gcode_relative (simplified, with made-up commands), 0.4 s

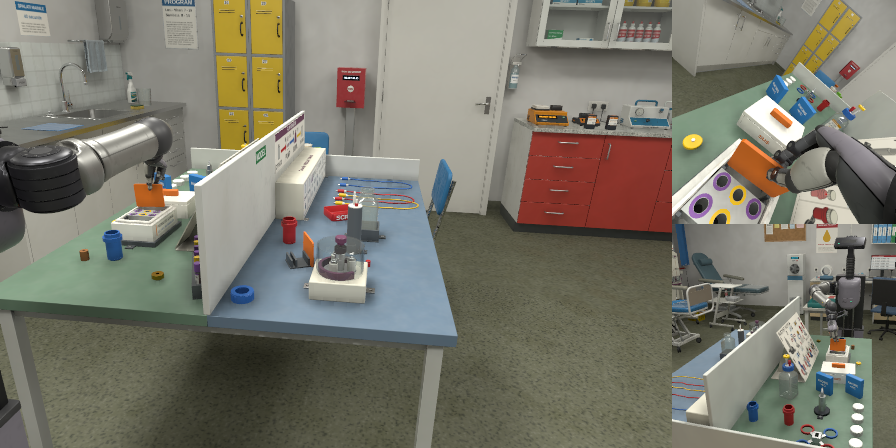R 696 -22 149, 0 21 -98, 100 0 0, 0, tips 13 31 105, 21 44 106, 6 45 105, -8 32 49. Base. Camera -661 -717 560, 94 8 -34, 10 -99 3

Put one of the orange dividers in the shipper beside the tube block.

G91 G1 X-1.4 Y-0.5 Z-6.8 A1.1 B0.8 C-3.1 S0.0
